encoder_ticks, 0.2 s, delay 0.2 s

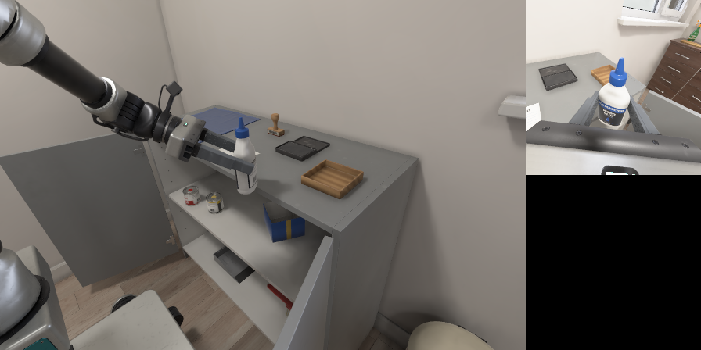R joints 64 24 81 134 74 -66 127, 519 -120 463, 65 -60 -48, -68 -74 0, 63. Torso joints 20. Camera 199 -533 730, 57 65 -51, 72 -69 -7
2778,2322,2971,3572,2893,1295,3494,63,20

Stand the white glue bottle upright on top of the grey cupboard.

2600,2440,2862,3401,2846,1268,3388,59,20
